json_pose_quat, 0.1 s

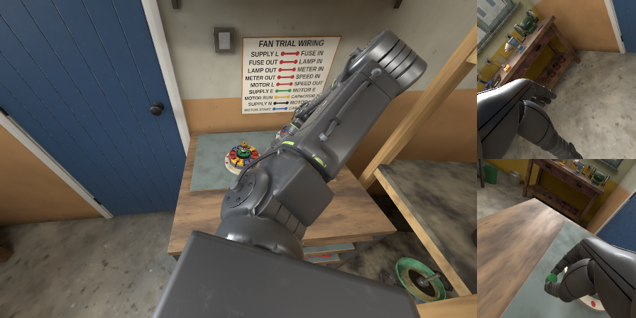R 38 -570 953, -11 23 -97, 93 38 -1, 3, tips 13 28 104, 13 51 105, 6 37 55, -8 33 50, -18 34 45. L 504 262 1066, 0 0 -100, -100 0 0, 81, tips 13 10 103, 18 -89 104, 3 -90 105, -11 -90 102, -24 -88 86. Base. Head -75 43. Camera 72 -81 1404, 19 -71 -68, -97 -26 0
{"right": {"position": [0.038, -0.570, 0.953], "rotation": [0.110, -0.554, -0.823, -0.068], "gripper": 0.003, "thumb": [0.013, 0.028, 0.104], "index": [0.013, 0.051, 0.105], "middle": [0.006, 0.037, 0.055], "ring": [-0.008, 0.033, 0.050], "little": [-0.018, 0.034, 0.045]}, "left": {"position": [0.504, 0.262, 1.066], "rotation": [0.000, -0.707, 0.707, 0.001], "gripper": 0.081, "thumb": [0.013, 0.010, 0.103], "index": [0.018, -0.089, 0.104], "middle": [0.003, -0.090, 0.105], "ring": [-0.011, -0.090, 0.102], "little": [-0.024, -0.088, 0.086]}, "base": [0.000, 0.000, 0.000], "head": [-1.310, 0.751]}

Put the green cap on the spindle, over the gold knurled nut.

{"right": {"position": [0.089, -0.589, 0.996], "rotation": [0.106, -0.578, -0.806, -0.075], "gripper": 0.000, "thumb": [0.013, 0.037, 0.102], "index": [0.014, 0.043, 0.103], "middle": [0.006, 0.037, 0.054], "ring": [-0.008, 0.033, 0.049], "little": [-0.018, 0.034, 0.044]}, "left": {"rotation": [0.000, -0.707, 0.707, 0.000]}, "head": [-1.308, 0.751]}
